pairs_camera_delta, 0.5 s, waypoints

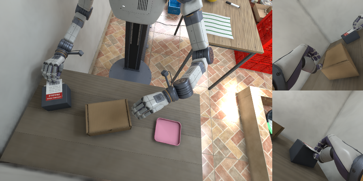R -425 -54 767, -14 99 7, 2 8 -100, 10, tips 15 34 124, 21 59 126, 4 59 126, -13 59 122, -28 61 109. L 4 88 658, -62 56 55, 66 -1 75, 20, tips 15 -30 125, 21 -64 126, 4 -64 125, -13 -65 122, -27 -67 109. Base. Camera 1583, 9 -43 -90

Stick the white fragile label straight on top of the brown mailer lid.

R: position x=+0 y=+2 z=-1 rotation rx=+0.0 ry=-0.1 rz=-0.2 grip=-10 thumb thumb_x=+0 thumb_y=+9 thumb_z=-1 index index_x=+0 index_y=-5 index_z=-1 middle middle_x=+0 middle_y=-4 middle_z=+0 ring ring_x=+0 ring_y=-8 ring_z=+0 little little_x=+0 little_y=-8 little_z=+0 | L: position x=+0 y=+0 z=+0 grip=+1 thumb thumb_x=+0 thumb_y=+0 thumb_z=+0 index index_x=+0 index_y=+1 index_z=-1 middle middle_x=+0 middle_y=+0 middle_z=+0 ring ring_x=+0 ring_y=+0 ring_z=+0 little little_x=+0 little_y=+0 little_z=+0 | base forward=+0 left=+0 turn_left=+0.0
